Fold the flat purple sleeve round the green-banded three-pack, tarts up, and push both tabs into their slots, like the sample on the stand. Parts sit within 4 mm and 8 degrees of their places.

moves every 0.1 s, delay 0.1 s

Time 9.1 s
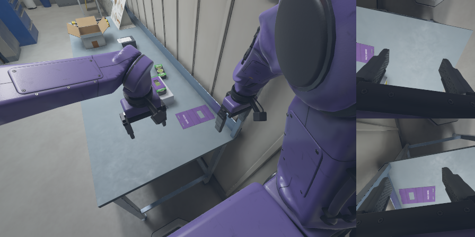C551 R550614335500600500411500454094e530507272 L479603321500600500411500454094e421533262

hold
B500500502
B500500506
B500500513
B500500521
B500500528
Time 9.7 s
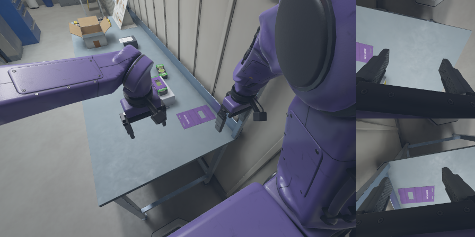C551 R550614335500600500411500454094e530507272 L479603321500600500411500454094e421533262

B500500535
R499500500 L499500499 B500500541
R499500500 B500500547
L499500499 B500500553
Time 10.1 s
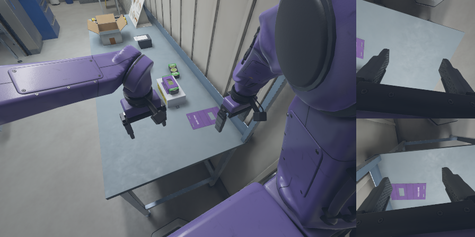C551 R550614335500600500411500454094e530507272 L479603321500600500411500454094e421533262

B500500559
R499499500 B500500564
L499500500 B500500569
B500500574
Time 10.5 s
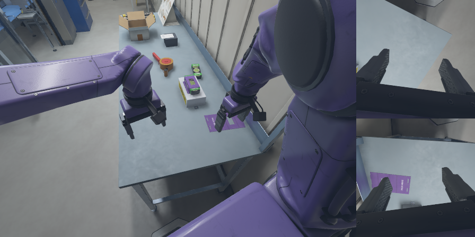C551 R550614335500600500411500454094e530507272 L479603321500600500411500454094e421533262

B500500578
R499500499 B500500582
L499499499 B500500585
B500500588
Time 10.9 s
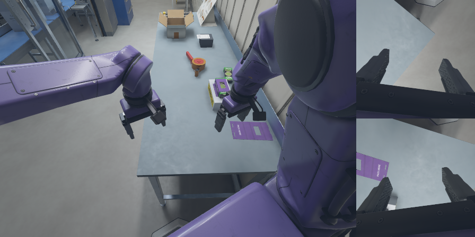C551 R550614335500600500411500454094e530507272 L479603321500600500411500454094e421533262

B500500589
B500500591
R500500500 B500500593
B500500594
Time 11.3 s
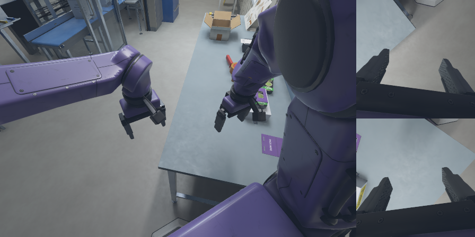C551 R549614335500600500411500454094e528507273 L478603321500600500411500454094e420533259

B500500594
B500500593
B500500592
B500500590
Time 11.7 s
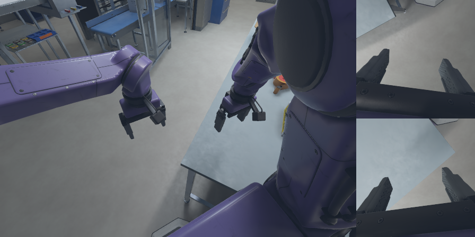C551 R549614335500600500411500454094e530507272 L478603321500600500411500454094e421533261

B500500588
B500500586
B500500583
B500500579
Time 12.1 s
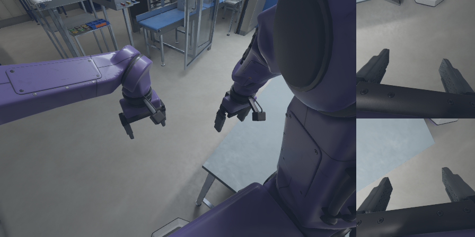C551 R549614335500600500411500454094e530507272 L478603321500600500411500454094e421533261

B500500575
L501500500 B500500570
B500500565
B500500560
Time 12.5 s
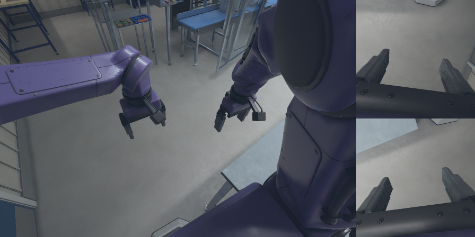C551 R549614335500600500411500454094e530507272 L479603321500600500411500454094e421533261

R501500500 B500500555
B500500548
R501500499 B500500542
B500500535
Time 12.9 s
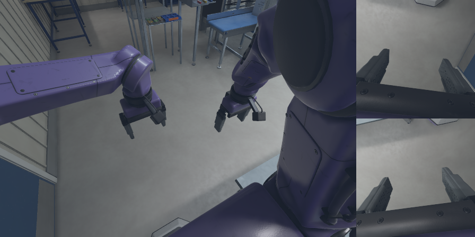C551 R550614335500600500411500454094e529507273 L479603321500600500411500454094e421533260

L501500500 B500500529
R501499500 B500500522
B500500515
R502500500 L501500500 B500500508
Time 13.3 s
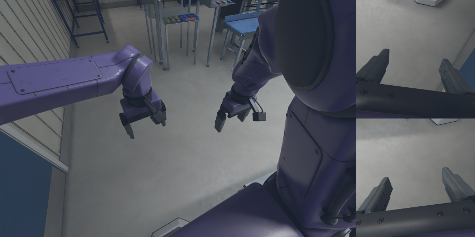C551 R550614335500600500411500454094e530507272 L479603321500600500411500454094e421533262

hold
hold
R500500500
hold
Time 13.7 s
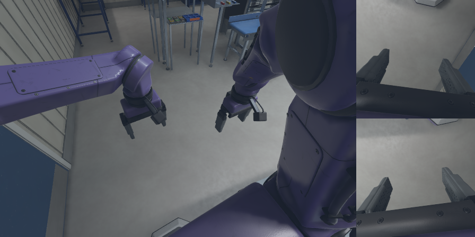C551 R550614335500600500411500454094e530507272 L479603321500600500411500454094e421533262

hold
hold
B503500497
B507500493
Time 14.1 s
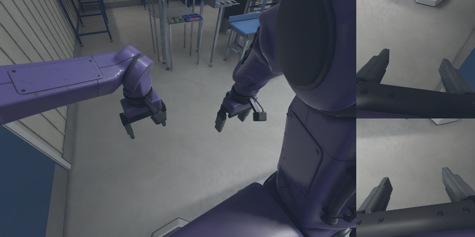C551 R550614335500600500411500454094e530507272 L479603321500600500411500454094e421533262

B513500487
B519500481
R500501502 B524499475
L500501502 B529499469
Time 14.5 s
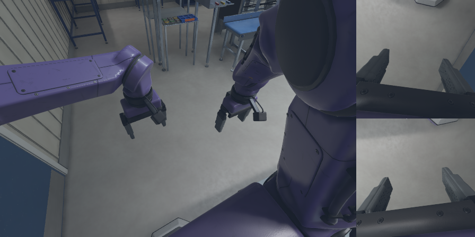C551 R550614335500600500411500454094e530507272 L479602321500600500411500454094e421533261

R501501501 B534499465
B540499461
B544498455
R500500501 B549498449
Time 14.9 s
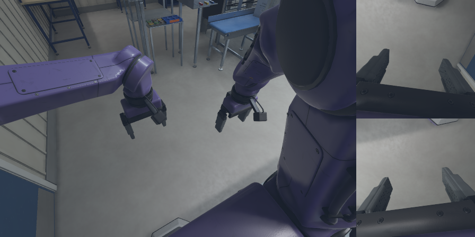C551 R550614335500600500411500454094e530507273 L479603321500600500411500454094e421533262

B553497446
L501500502 B557497442
B560496438
B564496435
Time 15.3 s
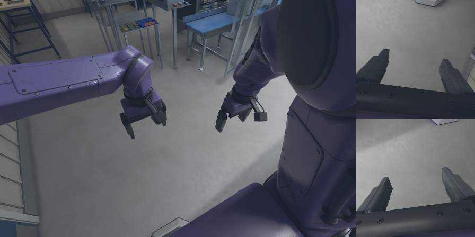C551 R550614335500600500411500454094e531507270 L479603321500600500411500454094e422533258

B568496432
B571495429
B573495425
R501501501 B575494423
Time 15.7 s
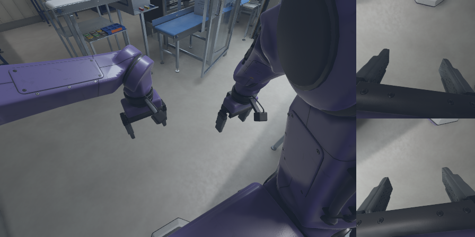C551 R550614335500600500411500454094e531507270 L479602322500600500411500454094e423533257

B578494423
L502500500 B580494420
B580494420
B581494417
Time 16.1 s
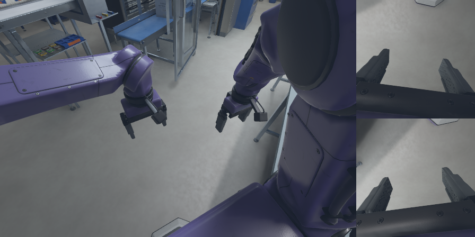C551 R550614335500600500411500454094e531507269 L479603321500600500411500454094e423533256

B582493417
B582493417
B581493417
B581493419
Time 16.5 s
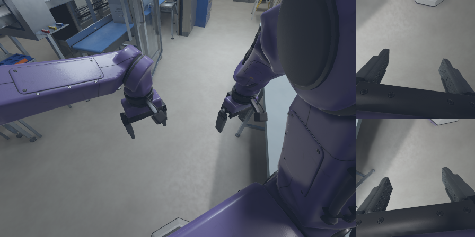C551 R551614335500600500411500454094e531507272 L479603321500600500411500454094e422533262

B580494420
B579494422
B577494423
B575494423
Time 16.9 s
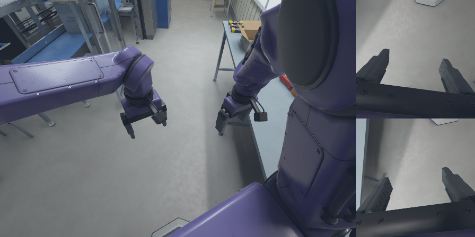C551 R551614335500600500411500454094e531507269 L479603321500600500411500454094e423533256

B573494426
B570495430
B567495434
B563495438
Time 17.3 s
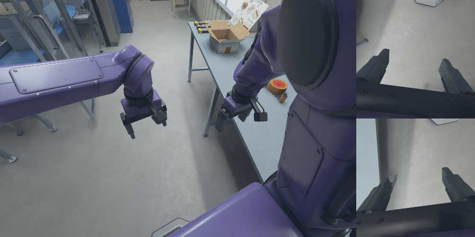C551 R550614335500600500411500454094e531506269 L479603321500600500411500454094e423533257

B560496440
B556496446
B553497451
B548497455
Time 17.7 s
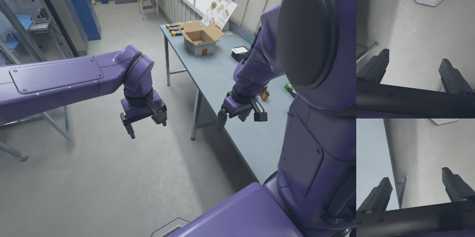C551 R551614335500600500411500454094e531506270 L479603321500600500411500454094e422533257

B543498461
B538498465
R500499498 L500499498 B534499472
B528499476
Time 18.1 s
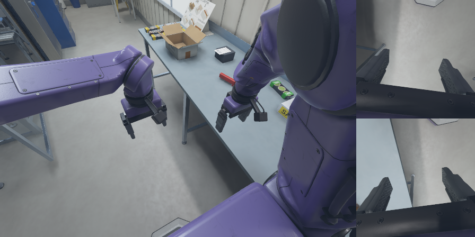C551 R550614335500600500411500454094e531506270 L479603321500600500411500454094e422533259

B523499482
B518500485
R500499499 L500499498 B513500491
B507500495
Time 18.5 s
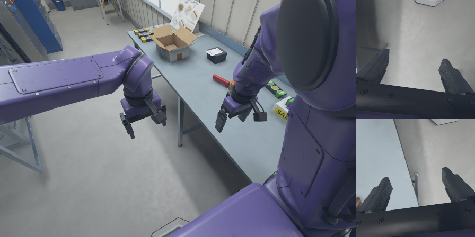C551 R550614335500600500411500454094e531506271 L479603321500600500411500454094e422533261

hold
hold
hold
hold
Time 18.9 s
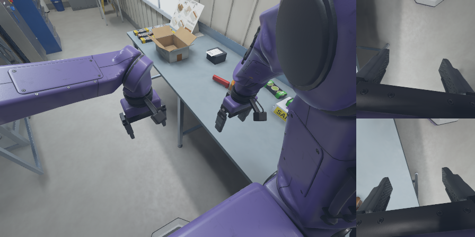C551 R550614335500600500411500454094e531507272 L479603321500600500411500454094e422533262

hold
hold
hold
L500500499
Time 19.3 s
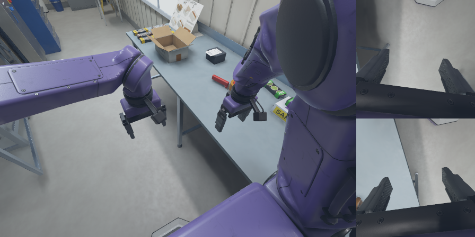C551 R550614335500600500411500454094e530507272 L479603321500600500411500454094e421533262

hold
hold
hold
hold
B502500497
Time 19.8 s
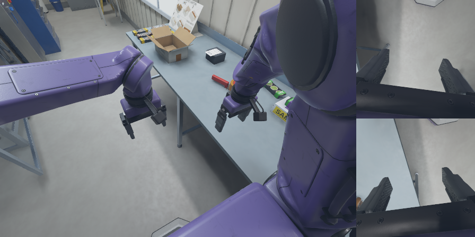C551 R550614335500600500411500454094e530507272 L479603321500600500411500454094e421533262

B506500491
B511500483
B516500477
B521499470
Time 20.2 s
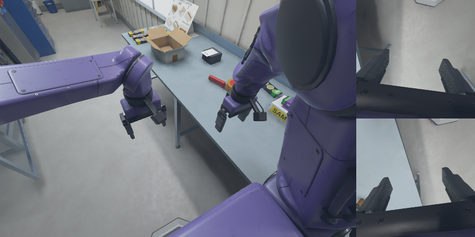C551 R550614335500600500411500454094e530507273 L479602322500600500411500454094e421533261

B525499463
R501500501 L501500501 B530499456
B534499451
R501500500 B538498443
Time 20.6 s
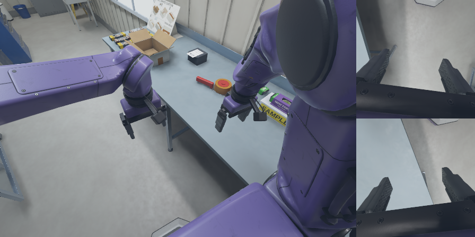C551 R550614335500600500411500454094e530507271 L479603321500600500411500454094e422533259

B541498436
B545497430
R501501501 B548497426
L501501501 B551496421
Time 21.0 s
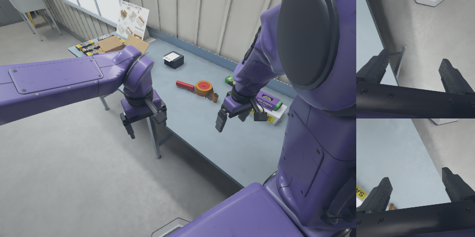C551 R550614335500600500411500454094e530507271 L479602321500600500411500454094e422533258

B553496418
R501500500 B555496414
L501500501 B557495412
B558495409
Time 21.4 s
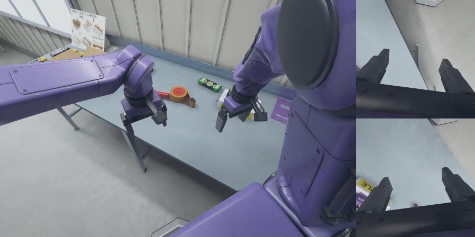C551 R551614335500600500411500454094e531507270 L479603321500600500411500454094e422533257

B559495409
B558495410
B559495408
B558495409
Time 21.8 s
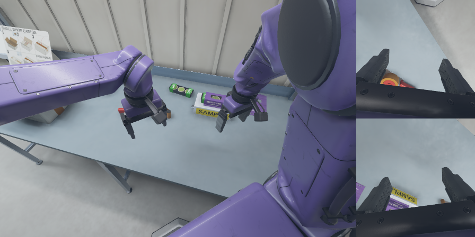C551 R551614335500600500411500454094e531506270 L479603321500600500411500454094e422533256

B558495411
B556495413
B554495415
B552495419
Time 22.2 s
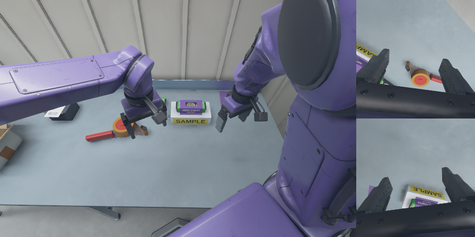C551 R551614335500600500411500454094e531506270 L479603321500600500411500454094e422533257

B550495424
B547496430
B543496435
B540497441
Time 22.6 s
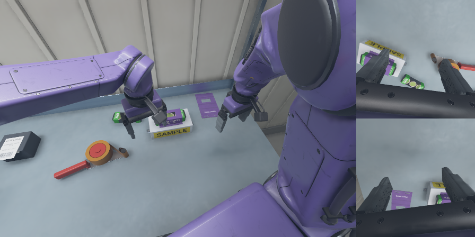C551 R551614335500600500411500454094e531506270 L479603321500600500411500454094e422533258

B536497448
B532498456
R500500499 B527498461
L500499498 B523498469
